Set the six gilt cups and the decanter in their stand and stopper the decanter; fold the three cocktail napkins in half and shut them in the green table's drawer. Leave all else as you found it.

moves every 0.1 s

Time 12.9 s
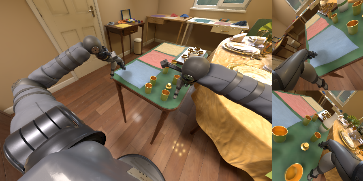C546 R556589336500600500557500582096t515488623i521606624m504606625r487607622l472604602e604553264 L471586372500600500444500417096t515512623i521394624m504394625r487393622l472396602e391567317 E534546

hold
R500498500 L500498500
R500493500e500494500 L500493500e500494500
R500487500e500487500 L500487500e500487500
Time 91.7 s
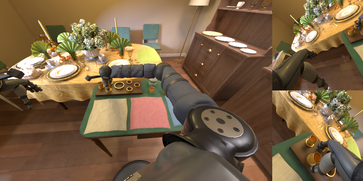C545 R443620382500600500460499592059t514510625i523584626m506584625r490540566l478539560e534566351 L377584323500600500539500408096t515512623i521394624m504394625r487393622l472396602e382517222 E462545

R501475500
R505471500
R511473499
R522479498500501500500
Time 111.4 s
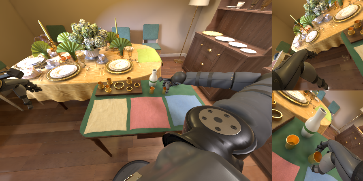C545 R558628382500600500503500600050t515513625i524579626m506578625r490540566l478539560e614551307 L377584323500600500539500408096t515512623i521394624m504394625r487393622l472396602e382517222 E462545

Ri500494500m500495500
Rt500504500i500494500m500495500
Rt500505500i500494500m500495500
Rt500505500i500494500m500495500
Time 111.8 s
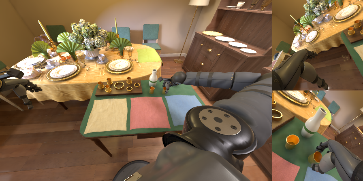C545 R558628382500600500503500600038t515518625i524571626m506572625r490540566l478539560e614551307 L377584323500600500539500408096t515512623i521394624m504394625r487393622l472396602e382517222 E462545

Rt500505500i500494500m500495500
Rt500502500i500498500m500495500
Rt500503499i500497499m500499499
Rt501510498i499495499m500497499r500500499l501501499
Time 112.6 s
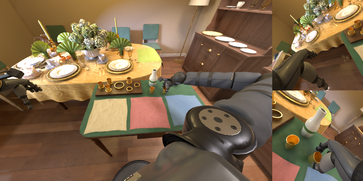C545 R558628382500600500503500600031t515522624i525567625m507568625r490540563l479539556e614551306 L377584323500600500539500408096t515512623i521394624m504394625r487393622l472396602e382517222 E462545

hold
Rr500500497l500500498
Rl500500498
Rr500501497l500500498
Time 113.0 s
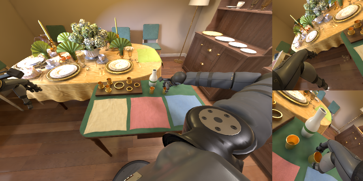C545 R558628382500600500503500600031t515522624i524567625m506568625r490540559l479540553e614551306 L377584323500600500539500408096t515512623i521394624m504394625r487393622l472396602e382517222 E462545

R500497500
R500492500
R500484500r500501499l500501499
R500476500e505502491
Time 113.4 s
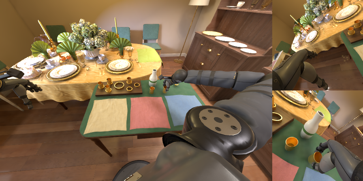C545 R558623382500600500503500600031t515522624i524567625m506568625r490541557l479540552e615550305 L377584323500600500539500408096t515512623i521394624m504394625r487393622l472396602e382517222 E462545

R500471500
R499468500r499501499l500501499
R494469499499499500500
R486471497499497500500
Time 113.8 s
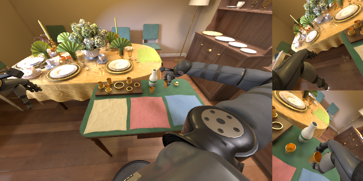C545 R556610382500600500502500600031t515522624i524567625m506568625r490542556l478541551e616551303 L377584323500600500539500408096t515512623i521394624m504394625r487393622l472396602e381517222 E462545

R475477496500495500500
R465485495500493500500
R458491494500491500500
R455494493500490500500
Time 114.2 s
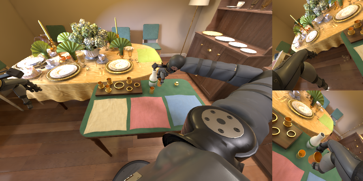C545 R540603379500600500490500599031t515522624i524567625m506568625r490542556l478542551e613552310 L377584323500600500539500408096t515512623i521394624m504394625r487393622l472396602e382516222 E462545

R454495493500490500500
R454496495500491500500
R454497499500491500500
R454498504500491500500
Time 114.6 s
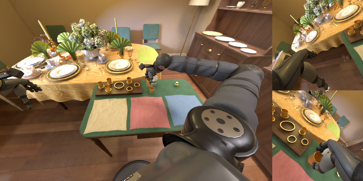C545 R520602378500600500476500597031t515522624i524567625m506568625r490542556l478542551e603554323 L377584323500600500539500408096t515512623i521394624m504394625r487393622l472396602e382516222 E462545

R454499507500492501500e469505532
R454499510500492501500e468503530
R456499511500491500500e467502527
R457500510500491500500e467501524
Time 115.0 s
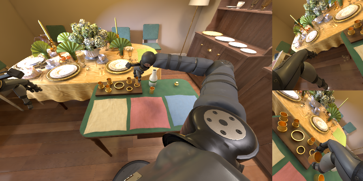C545 R500602382500600499463501593031t515522624i524567625m506568625r490542556l478542551e589556336 L377584323500600500539500408096t515512623i521394624m504394625r487393622l472396602e382517222 E462545

R461502509500493501500e470503519
R469505508500494501500
R477510506501495500500
R485515503501497500500
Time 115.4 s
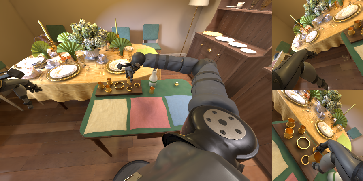C545 R487606385500600500455500589031t515522624i524567625m506568625r490542556l478542551e578558343 L377584323500600500539500408096t515512623i521394624m504394625r487393622l472396602e382517222 E462545

R492519501
R498521500
R500519500
R500515500
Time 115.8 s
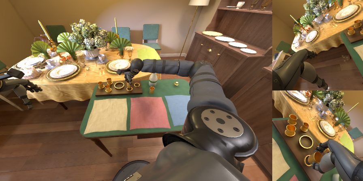C545 R485614386500600499455500589031t515522624i524567625m506568625r490542556l478542551e576561344 L377584323500600500539500408096t515512623i521394624m504394625r487393622l472396602e381517222 E462545

R500509500
hold
hold
Rt501518496r500501499
hold
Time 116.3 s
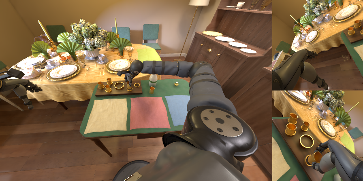C545 R485616386500600499455500589031t515522624i524567625m506568625r490542556l478542551e575562344 L377584323500600500539500408096t515512623i521394624m504394625r487393622l472396602e382517222 E462545

hold
R500503500
R500507500
R500508499
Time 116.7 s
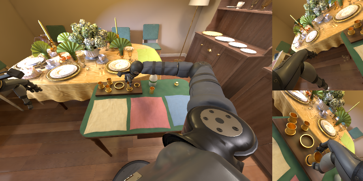C545 R485617386500600500455500589031t514522624i524567625m506568625r490543556l478542551e575562344 L377584323500600500539500408096t515512623i521394624m504394625r487393622l472396602e382517222 E462545

R500508499
R500508500
R500508500
R500507500
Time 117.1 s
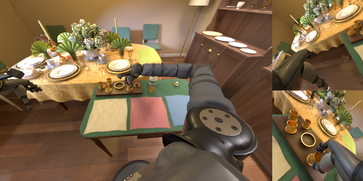C545 R485621386500600499455500589031t514522624i524567625m506568625r490543556l478542551e575563344 L377584323500600500539500408096t515512623i521394624m504394625r487393622l472396602e382517222 E462545

R500506500
R500504500
hold
hold
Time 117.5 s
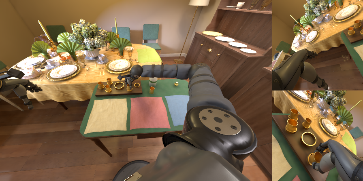C545 R485623386500600500455500589031t514522624i524567625m506568625r490543556l478542551e575564344 L377584323500600500539500408096t515512623i521394624m504394625r487393622l472396602e381517222 E462545

Rt501509499i499495499m500496499
Rt500499500i500499500m500499500
Rt500499500i500502500m500502500
Rt500498500i500503500m500503500
Rt500497500i500504500m500504500
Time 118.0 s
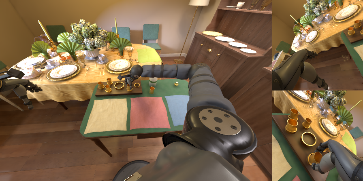C545 R485623386500600500455500589036t514519625i524569625m506570625r490543556l478542551e575564344 L377584323500600500539500408096t515512623i521394624m504394625r487393622l472396602e382517222 E462545

Rt500493500i500509500m500508500r500499502l500499501
Rt501495500i500508500m500507500r500497503l501498505
Rt501498500i500506500m500505500r500498506l500499504
Rr500499504l501498504
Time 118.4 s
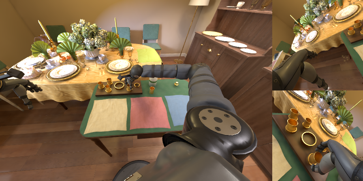C545 R485623386500600499455500589049t515514625i524578626m506578625r490540559l478540554e575564344 L377584323500600500539500408096t515512623i521394624m504394625r487393622l472396602e382517222 E462545

Rl501499505
Rr500500502
Rr500500502
Rr500500502
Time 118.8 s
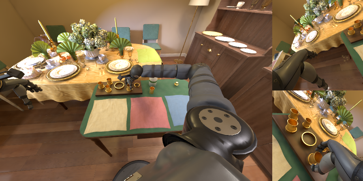C545 R485623386500600500455500589049t515514625i524579626m506578625r490540564l479539559e575564344 L377584323500600500539500408096t515512623i521394624m504394625r487393622l472396602e382517222 E462545

Rr500500502
Rr500500502
R500497500t500497500i500503500m501504500r500500502
R500492500
R500485499m500503500
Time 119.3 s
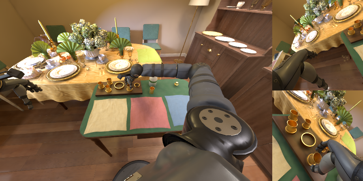C545 R485620386500600500455500589054t515512625i524581626m507582625r490540566l479539559e575563344 L377584323500600500539500408096t515512623i521394624m504394625r487393622l472396602e382517222 E462545

R500478499
R503473500
R508471499
R517475499500503500500
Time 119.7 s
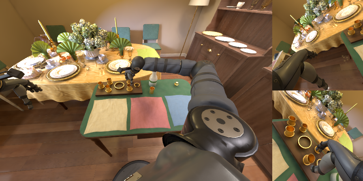C545 R488609385500600500456500590055t515512625i524581626m506582625r490540566l479539559e577560343 L377584323501600500539500408096t515512623i521394624m504394625r487393622l472396602e382517222 E462545

R530485498500507500500
R539493497500509500500
R544499497500509500500
R546502497500509500500
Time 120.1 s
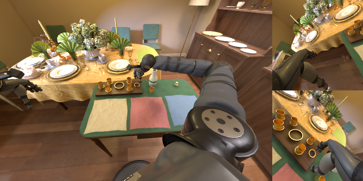C545 R505606384499600500468500595055t515512625i524581626m506582625r490540566l479539559e589558336 L377584323501600500539500408096t515512623i521394624m504394625r487393622l472396602e381517222 E462545

R546502497500509500500
R544502497499509499500
R542502497499509499500
R537506498500508500500
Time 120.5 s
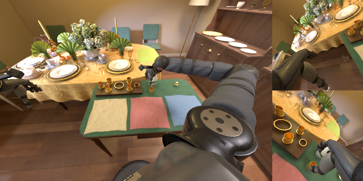C545 R525607383500600500481500598055t515512625i524581626m506582625r490540566l479539559e602555325 L377584323501600500539500408096t515512623i521394624m504394625r487393622l472396602e381517222 E462545

R529512499500505500500
R519518499500503500500
R509522500
R502522500
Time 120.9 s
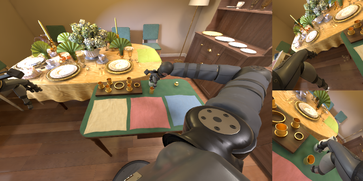C545 R532616383499600500485500599055t515512625i524581626m506582625r490540566l479539559e606554320 L377584323500600500539500408096t515512623i521394624m504394625r487393622l472396602e381517222 E462545

R500517500
R499510500
hold
hold
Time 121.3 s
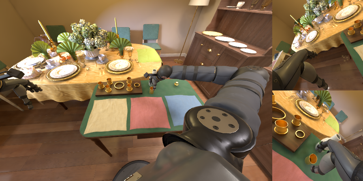C545 R532620383500600500485500599055t515512625i524581626m506582625r490540566l479539559e606554320 L377584323500600500539500408096t515512623i521394624m504394625r487393622l472396602e381517222 E462545

hold
R500504500
R500509500
R500514500500500499500
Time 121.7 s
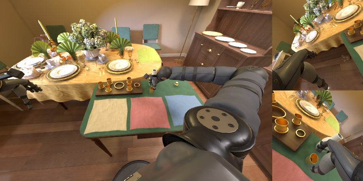C545 R532622383500600500485500599055t515512625i524581626m506582625r490540566l479539559e605554321 L377584323500600500539500408096t515512623i521394624m504394625r487393622l472396602e381517222 E462545

R500517500
R500516500
R500511500
R500505500
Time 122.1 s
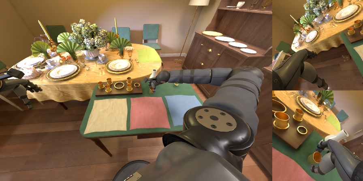C545 R532628383501600500485500599055t515512625i524581626m506582625r490540566l479539559e604555322 L377584323500600500539500408096t515512623i521394624m504394625r487393622l472396602e382517222 E462545

hold
hold
R500500499t500505500i500496500m500496500
Rt500506500i500495500m500495500
Ri500495500m500495500
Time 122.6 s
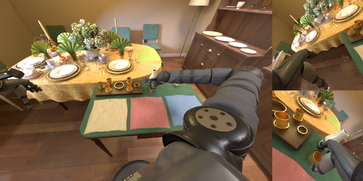C545 R532628383500600500485500599047t515516625i524578626m506578625r490540566l479539559e604555322 L377584323500600500539500408096t515512623i521394624m504394625r487393622l472396602e381517222 E462545

Rt500504500i500495500m500495500
Rt500504500i500495500m500495500
Rt500504500i500494500m500495500
Rt500504500i500494500m500495500
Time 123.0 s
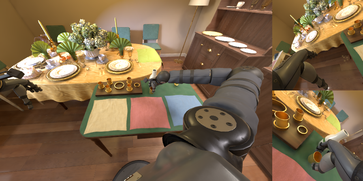C545 R532628383500600500485500599036t515520625i524571626m506572625r490540566l479539559e604555322 L377584323500600500539500408096t515512623i521394624m504394625r487393622l472396602e382517222 E462545

Rt500505500i500494500m500495500
Rt500500499i500499500m500495500
Rt500502500i500498500m500499500
Rt501509499i499495499m500498499r500500499
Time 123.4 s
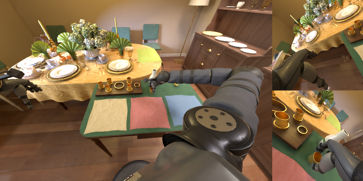C545 R532628383500600500485500599034t515520625i524569626m506569626r490540566l479539559e604555322 L377584323500600500539500408096t515512623i521394624m504394625r487393622l472396602e381517222 E462545

Rt501517497i499492498m500496498r500500497l500500498
Rt502520495i499491497m500493497l501500497
Ri499490497m500492497r500500497
Ri499489497m500491497r500500497l501501497
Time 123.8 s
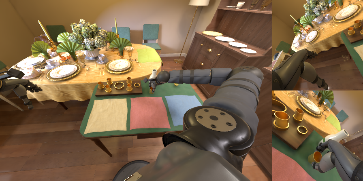C545 R532628383500600500485500599031t515523624i524569625m506569625r490540562l479539556e604555322 L377584323500600500539500408096t515512623i521394624m504394625r487393622l472396602e381517222 E462545

hold
Rr500500497l500500498
R500499500l500500498
R500494500r500501497l500500498
R500488500
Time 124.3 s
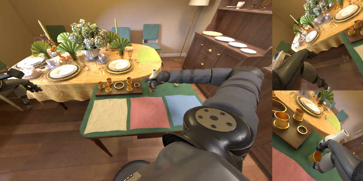C545 R532627383500600500485500599031t515523624i524569625m506569625r490540559l479540553e604555322 L377584323500600500539500408096t515512623i521394624m504394625r487393622l472396602e381517222 E462545

R500480500r500501498l500501498
R500473500
R499468501
R497468501r499501499l500501499
